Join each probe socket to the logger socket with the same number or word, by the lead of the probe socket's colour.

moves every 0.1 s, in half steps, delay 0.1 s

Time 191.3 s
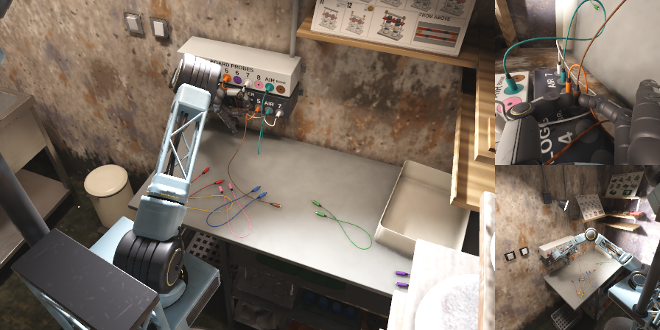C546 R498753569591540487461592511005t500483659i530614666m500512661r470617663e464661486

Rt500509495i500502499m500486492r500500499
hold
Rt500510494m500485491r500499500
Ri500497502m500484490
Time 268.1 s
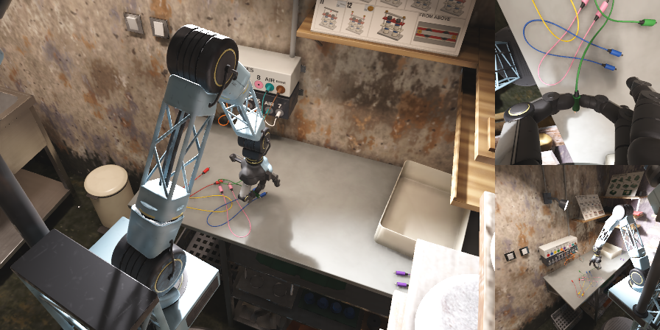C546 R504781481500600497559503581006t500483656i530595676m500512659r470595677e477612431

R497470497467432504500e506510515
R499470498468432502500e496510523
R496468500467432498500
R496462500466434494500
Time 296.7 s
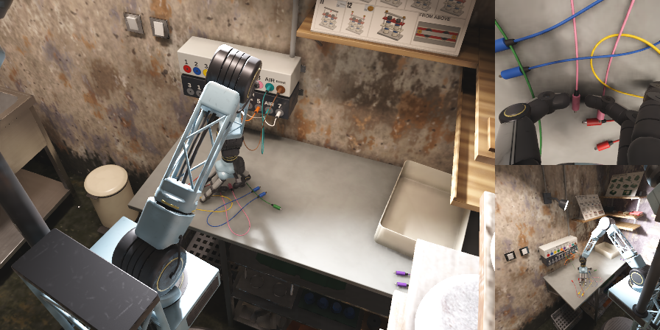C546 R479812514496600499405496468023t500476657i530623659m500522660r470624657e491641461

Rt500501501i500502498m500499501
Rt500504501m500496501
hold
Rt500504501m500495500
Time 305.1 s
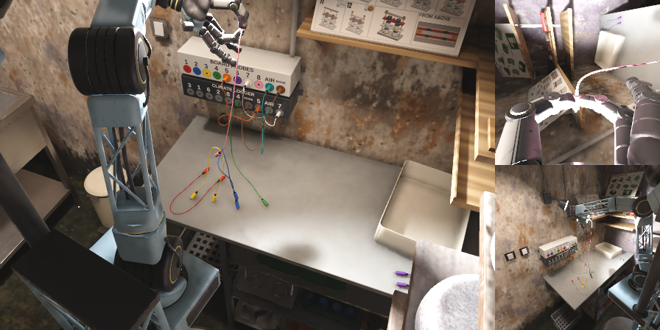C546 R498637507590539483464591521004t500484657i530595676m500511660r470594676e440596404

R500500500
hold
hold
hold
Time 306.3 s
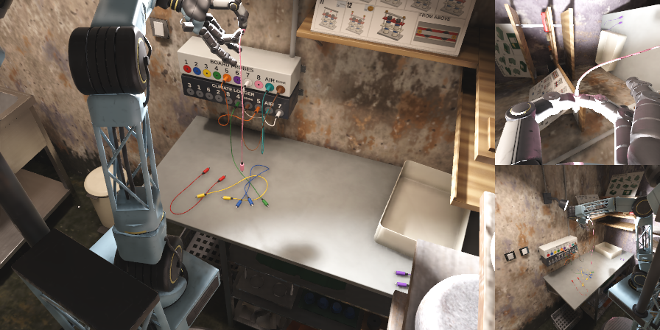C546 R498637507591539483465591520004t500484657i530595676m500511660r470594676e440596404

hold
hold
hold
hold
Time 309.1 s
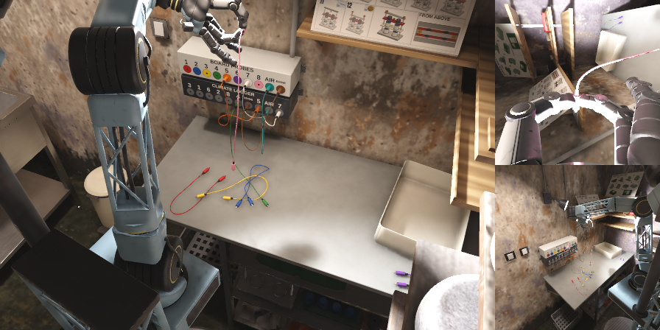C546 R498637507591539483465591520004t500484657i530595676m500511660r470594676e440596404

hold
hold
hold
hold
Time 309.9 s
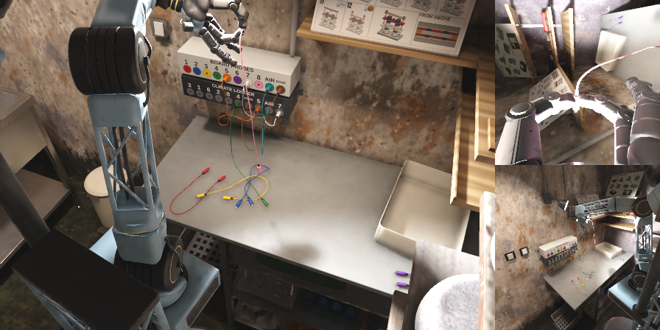C546 R498637507591539483465591520004t500484657i530595676m500511660r470594676e440596404

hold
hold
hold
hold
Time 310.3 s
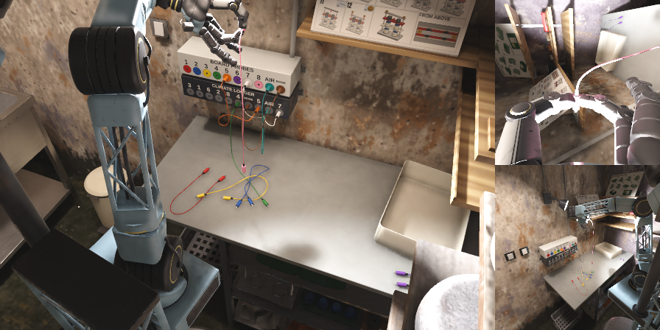C546 R498637507591539483465591520004t500484657i530595676m500511660r470594676e440596404

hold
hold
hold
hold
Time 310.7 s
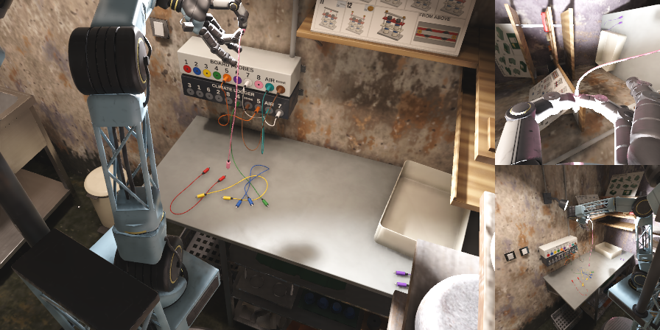C546 R498637507591539483465591520004t500484657i530595676m500511660r470594676e440596404

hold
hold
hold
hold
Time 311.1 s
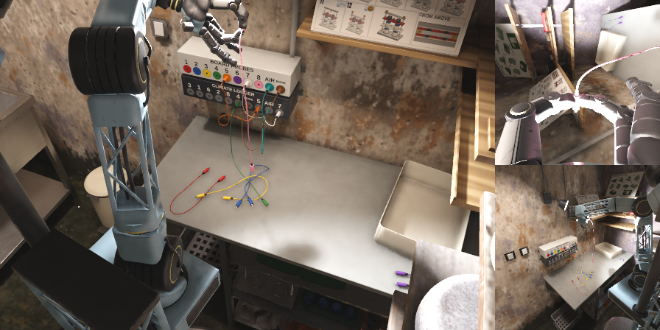C546 R498637507591539483465591520004t500484657i530595676m500511660r470594676e440596404

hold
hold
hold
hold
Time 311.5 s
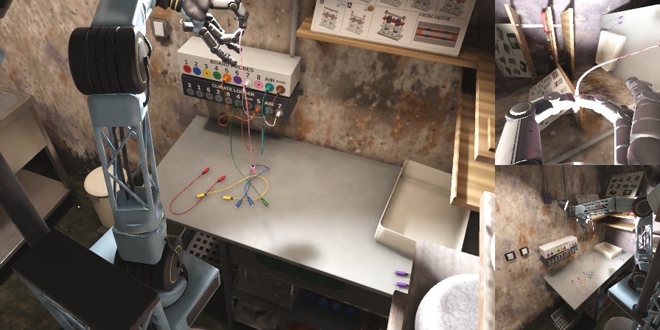C546 R498637507591539483465591520004t500484657i530595676m500511660r470594676e440596404

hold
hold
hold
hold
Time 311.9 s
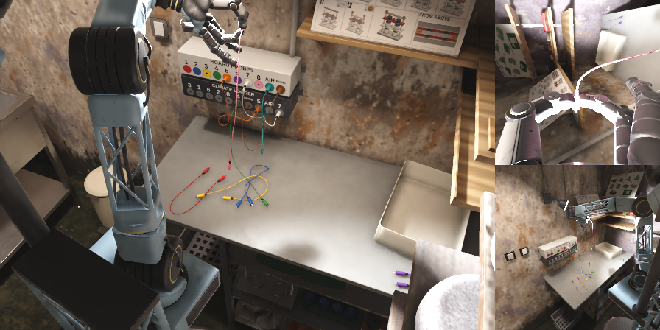C546 R498637507591539483465591520004t500484657i530595676m500511660r470594676e440596404

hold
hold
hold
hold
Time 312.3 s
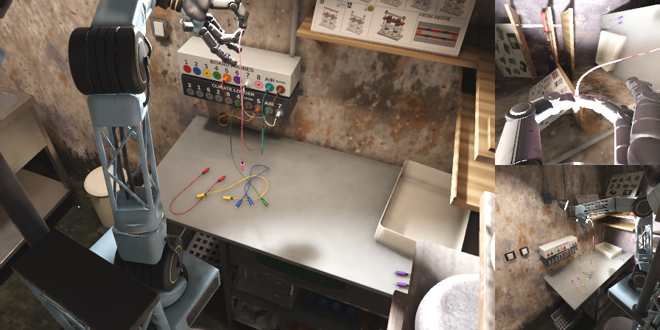C546 R498637507591539483465591520004t500484657i530595676m500511660r470594676e440596404

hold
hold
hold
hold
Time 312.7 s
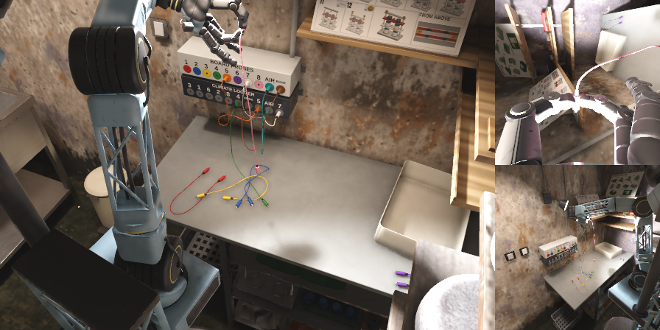C546 R498637507591539483465591520004t500484657i530595676m500511660r470594676e440596404

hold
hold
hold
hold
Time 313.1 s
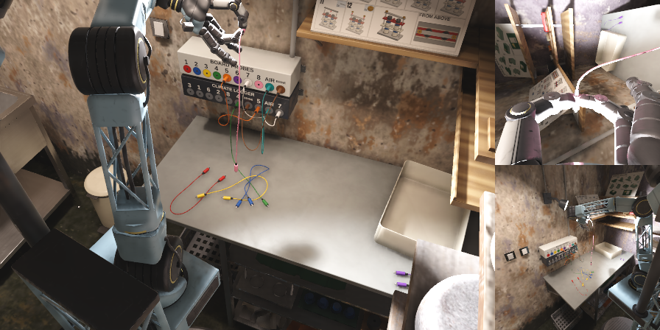C546 R498637507591539483465591520004t500484657i530595676m500511660r470594676e440596404

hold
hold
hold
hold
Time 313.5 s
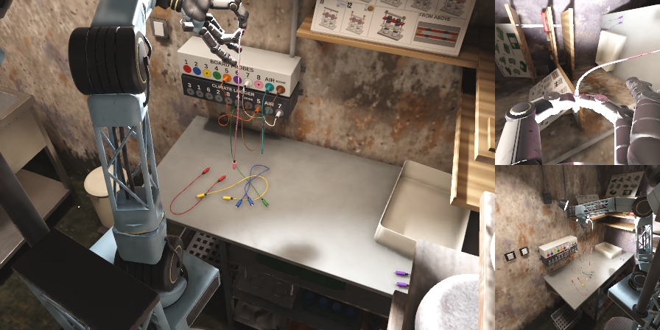C546 R498637507591539483465591520004t500484657i530595676m500511660r470594676e440596404

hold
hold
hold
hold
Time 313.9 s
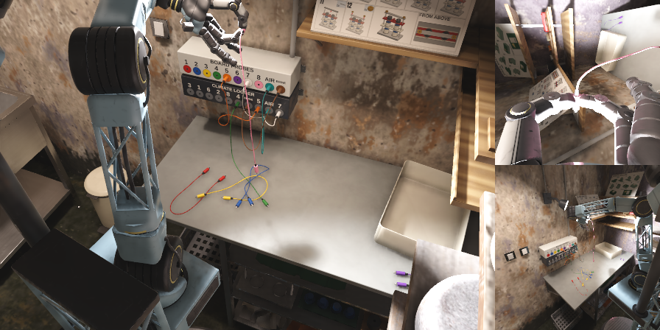C546 R498637507591539483465591520004t500484657i530595676m500511660r470594676e440596404

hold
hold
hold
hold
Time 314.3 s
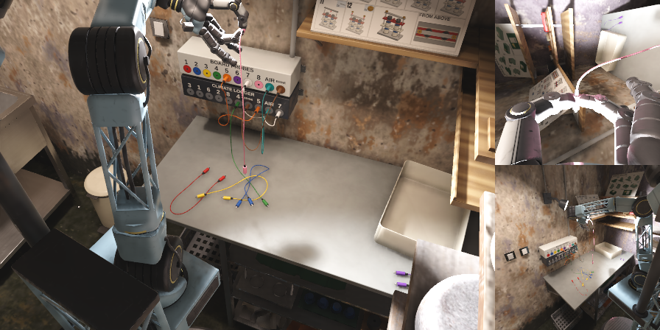C546 R498637507591539483465591520004t500484657i530595676m500511660r470594676e440596404

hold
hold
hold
R474500504
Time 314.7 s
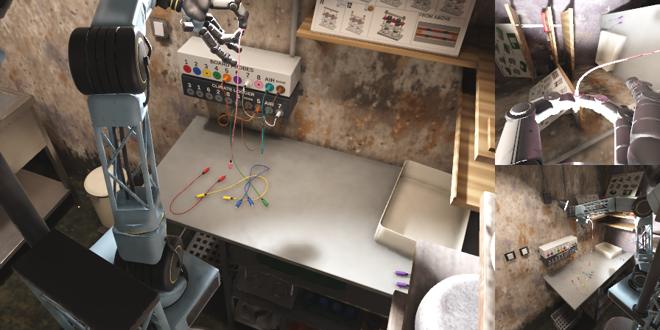C546 R498637507591539483465591520004t500484657i530595676m500511660r470594676e440596404

R445502508498500501500
R428504513
R428508513498500501500t500516490i500499501m500473481
R433516511t500517490m500472480
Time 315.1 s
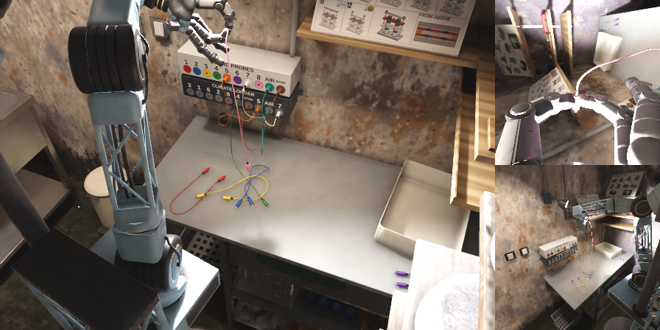C546 R487638509591539483465591520004t500484657i530595676m500511660r470594676e439597406

R434526513496500501500t500518489m500471479
R430538514t500515491i500498501m500475483r500499501
R430550514t500512493i500495502m500480487r500495502
R432566512499500503500t500508496i500495502m500485491
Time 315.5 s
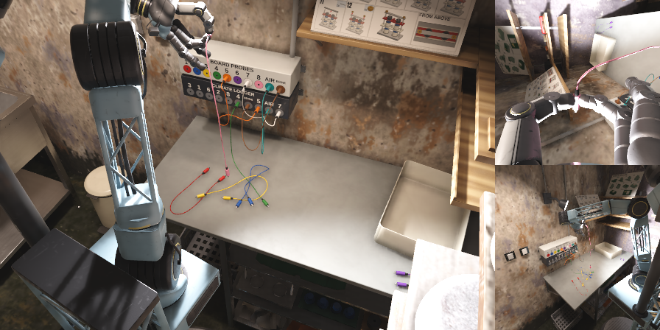C546 R472644512591539483464592518004t500484657i530594677m500511660r470594677e437598411

R432582512497500503500i500498501r500498501
R432604514t500509495i500502499m500484490r500502499e493520559
R433624515t500511494i500504499m500481488r500503499
R432650514497502503500t500513492m500478486r500503499
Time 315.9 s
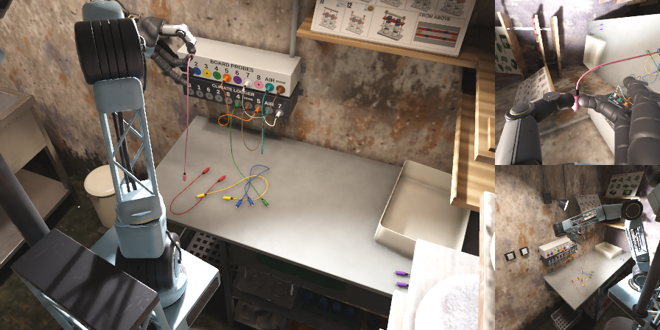C546 R458663514590539483463592517005t500483658i530591678m500512660r470591678e434601421

R437664514t500515491i500502499m500476483
R462648517t500517490m500473481
R493622522t500518489m500471479
R515612526
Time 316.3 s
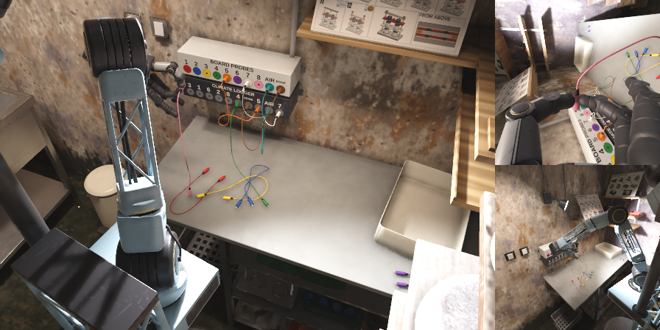C546 R447694518590539481463592516004t500484658i530594677m500511660r470594677e431609438

R520622535
R520626546i500501500
R522624551e507564585
R527618554e509570584
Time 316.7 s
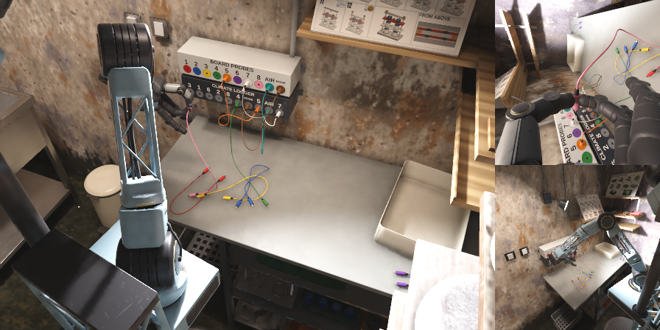C546 R451719526590540481463592516004t500484658i530594676m500511660r470594677e430619454

R531614563e510576580
R539588584e509576574
R546558602e513574566
R552534613e514572559
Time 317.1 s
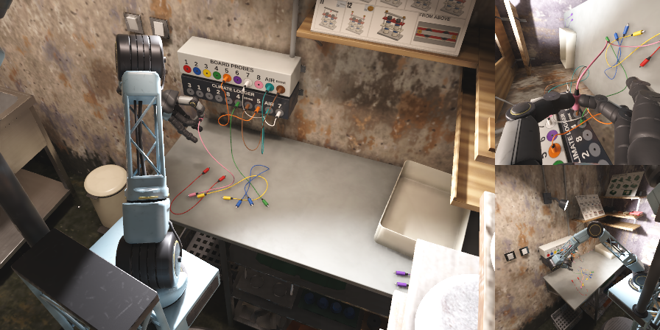C546 R458741541590540480463591516004t500484658i530595676m500511660r470594677e432636472

R551524613e515572554
R542524597
R534526575
R522526551
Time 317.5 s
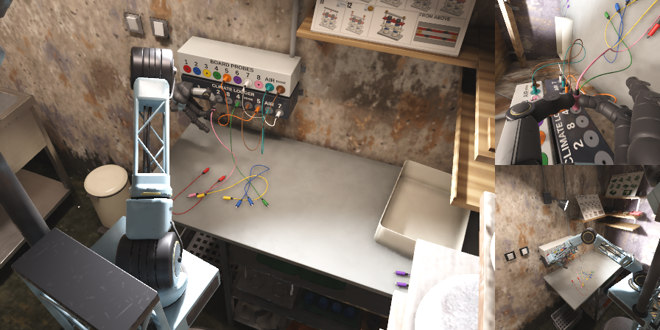C546 R468747562589541480462591516004t500484658i530595676m500511660r470594677e435651484

R513520534
R507510517
Rt500515490i500498501m500475483r500499500
R500498500t500512493i500495502m500480488r500495502
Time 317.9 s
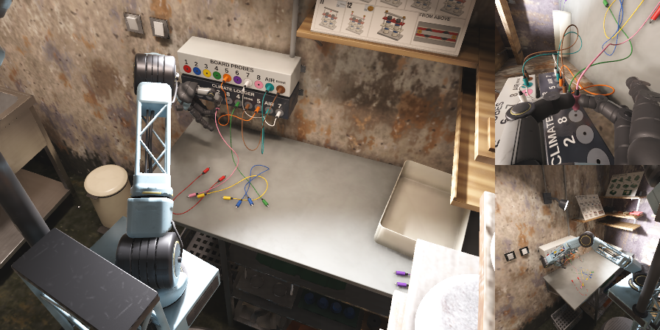C546 R470751568589540481462591516004t500484658i530595677m500511660r470594677e435659489

Rt500509495m500485491
Rt500508496i500498500m500486492r500498501
Rt500508495i500501499m500485491r500502499
hold
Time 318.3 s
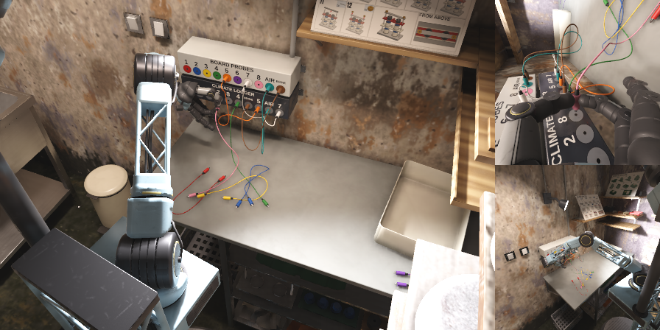C546 R470751568589541481462591516005t500483658i530590678m500512660r470590678e435659488

Ri500503499r500503499
R504500500
R513504506498498501500
R522508513498496501500
R526510518498496501500
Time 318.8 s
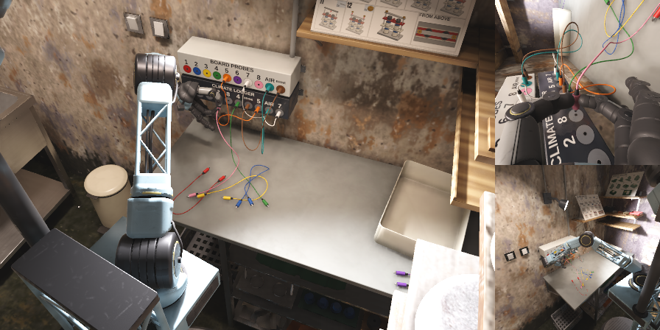C546 R472752569590541482462591515005t500483658i530594677m500512660r470594677e435659489

R525506520498496501500
R520504518
R514502514
R510502509
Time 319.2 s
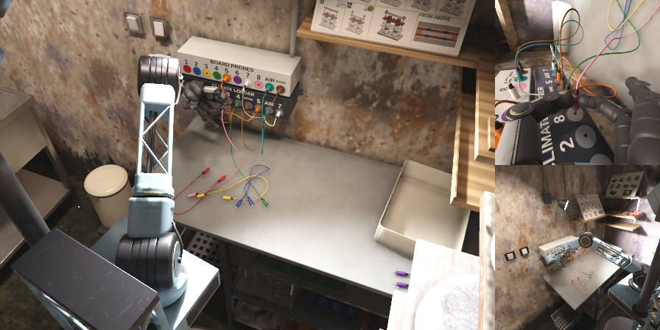C546 R476753573590541483461591513005t500483658i530594677m500511660r470594677e437662490

R507502508t500509495i500501500r500501499
R509502507
R509502507
R508502505
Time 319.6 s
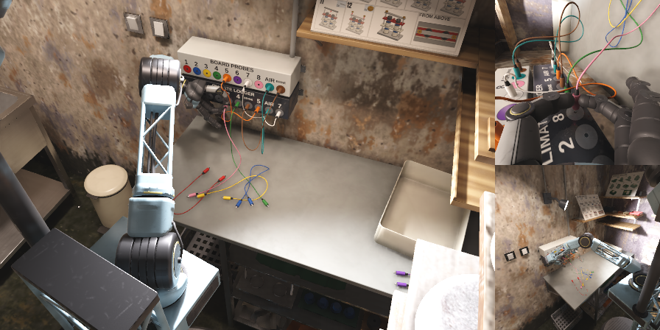C546 R478754575590541483461591513005t500483658i530595677m500512660r470594676e437663491

R508500503
R506500504
R503498507t500511494m500482490
R500498511502498499500t500513492m500479487
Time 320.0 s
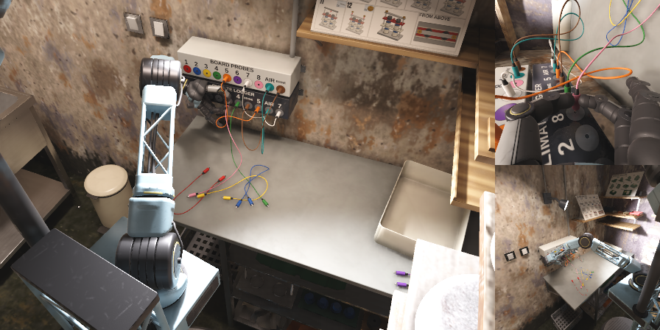C546 R479754576590541483461591513005t500483658i530595677m500512660r470595676e438664491

R498496511502496499500t500515491m500477485
R496496512504494499500t500517490m500474483
R496496512t500518488m500472480
R498496511t500519488m500471479e505504502
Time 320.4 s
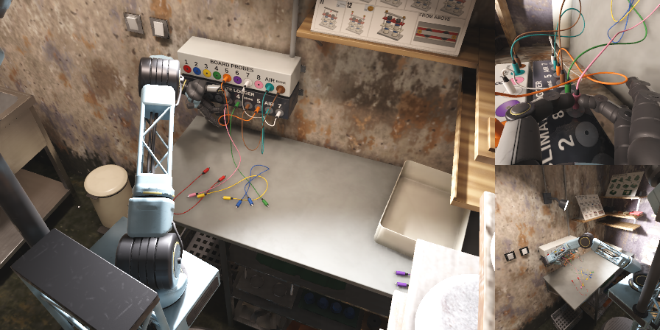C546 R479754577591540487461591513004t500484658i530595677m500511660r470594676e437663491

R501498513
hold
hold
hold
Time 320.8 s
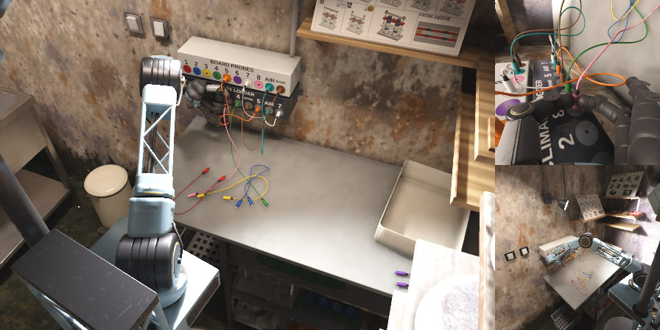C546 R479754577591540488461591513004t500484658i530595677m500511660r470595676e438663491

R500498504500500500500
R500500500t500514491m500477485
Rt500505498m500491496
Rt500499500m500499500
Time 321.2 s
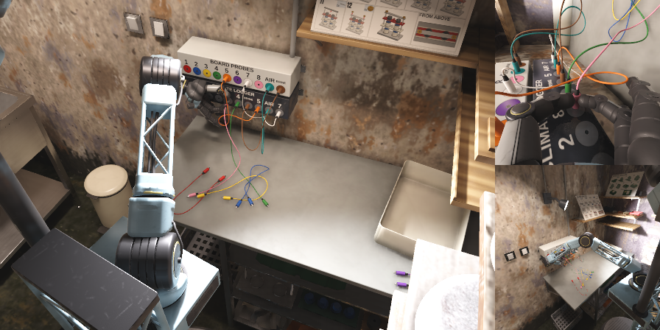C546 R479754577591540488461591512004t500484658i530595677m500511660r470595676e438662491

Rm500501500
Rt500499499
Rm500500499
Rt500497499m500502499
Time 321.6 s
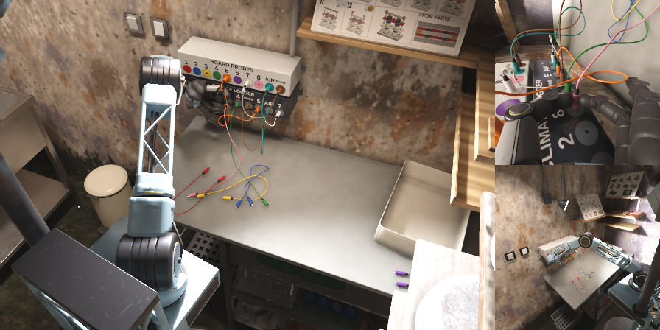C546 R478754577591540488461591512009t500481658i530595677m500513661r470595676e438663491

Rt500493500i500510495m500508499r500509496
Rt500492500i500517491m500510499r500513493
Rt500496500i500517490m500507500r500525484
Rt500500499i500515490m500502500r500519488
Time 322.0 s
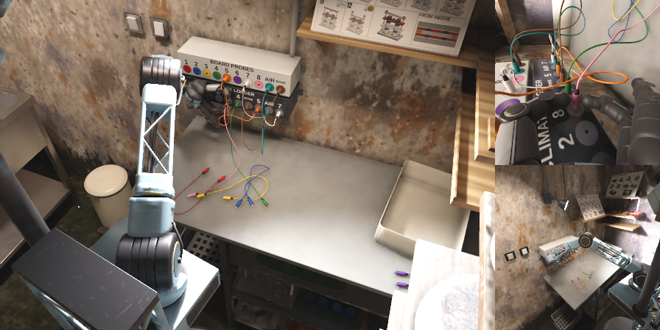C546 R479754577591540488461591512022t500475658i530607671m500520660r470603672e438663491

Rt500502500i500511492r500522483
Ri500512491r500518483
Ri500508493r500515485
Rr500506494
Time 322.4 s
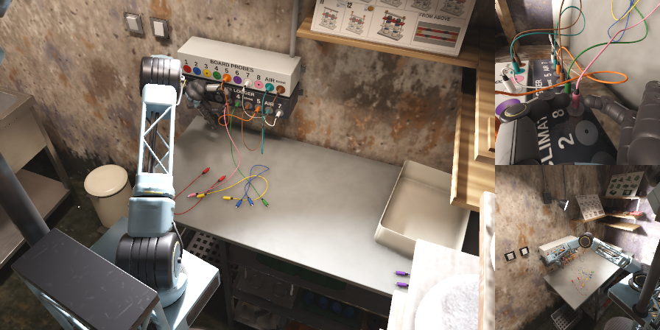C546 R479754577591540488461591513021t500476658i530621660m500521660r470628653e438663491

Ri500504496r500497503
Rr500491509
Rr500495505
R500500494502496499500r500498502
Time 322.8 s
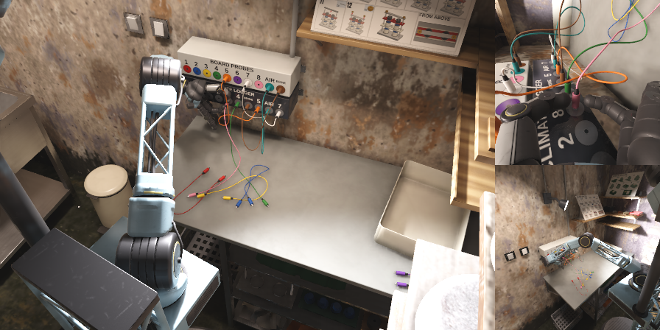C546 R478754577591540488461591513021t500477658i530621660m500521660r470624658e438663491

R500500489506492498500r500501499
R500500483507490497500r500503497
R500500483507490497500r500502498
R501500485506490498500r500503497
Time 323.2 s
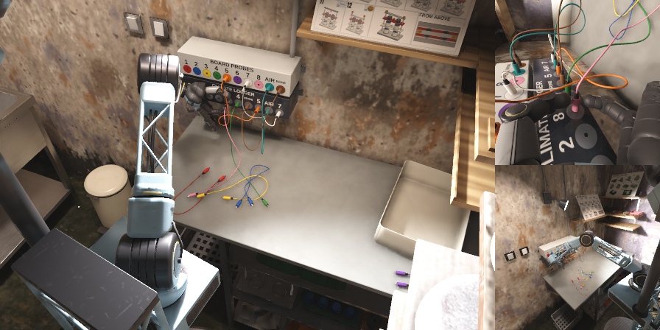C546 R478754575592539494462592514021t500477658i530621660m500521660r470622659e438659489

R499502487504492499500
R499500492
hold
hold
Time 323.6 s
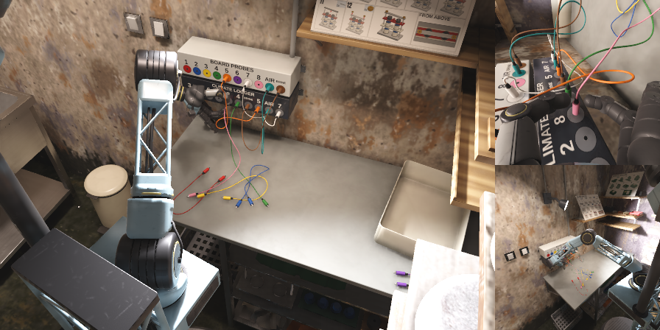C546 R478754573593538500463592514021t500477658i530621660m500521660r470622659e437654486

Rt500502500i500503497m500499500r500503498
Rt500505500m500495500
hold
Rt500504500m500495500
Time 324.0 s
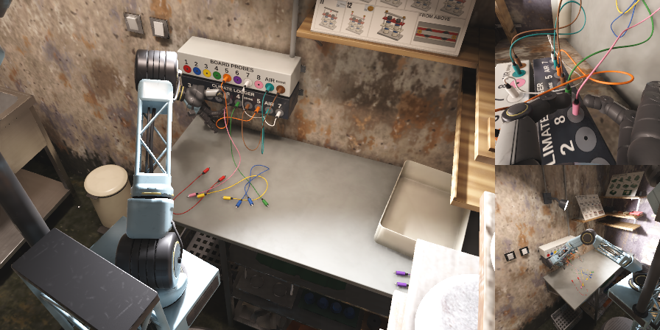C546 R478754573593538499463592514017t500479658i530621661m500519660r470624658e437654486

Rt500504500m500495500
Rm500495500
Rt500504500m500495500
Rt500504499m500495500
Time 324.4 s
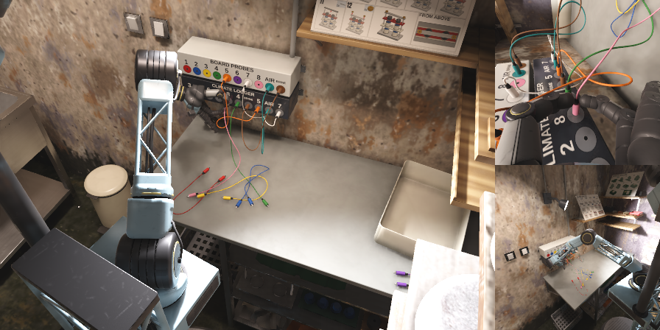C546 R478754573593538499463592514007t500483658i530620661m500513660r470624657e437654486

Rt500504499m500495500
Rt500502498m500495498r500499501
Rt500509494i500501499m500486491r500494505
Rt500515490i500497502m500477484r500493506
Rt500517489i500494505m500474481r500492506
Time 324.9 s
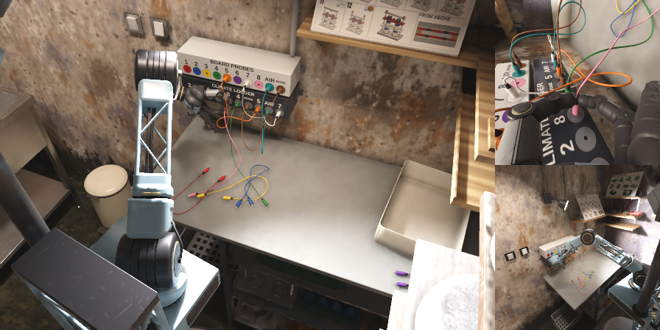C546 R478754573593538499463592514002t500485658i530620661m500510660r470623658e437654486

Ri500493505r500492506
Rt500517489i500495503m500474481r500492506
Rt500518488i500496503m500474481r500492505
Ri500494504m500473481r500492505
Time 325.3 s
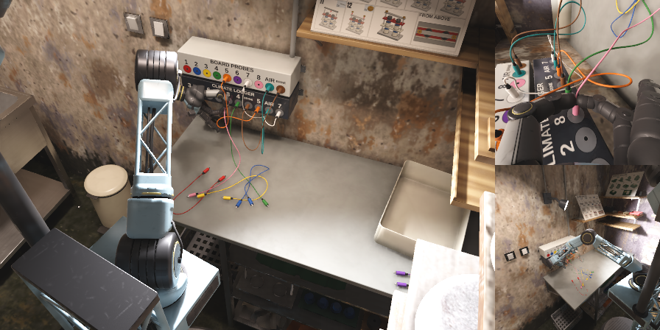C546 R478754573593538499463592514000t500486657i530611668m500508659r470614665e437654486

Rt500519488i500493504r500492505
R495498504i500497502m500473480r500492505
R492496507i500498501r500492505
R495496510i500497501m500472480r500491504
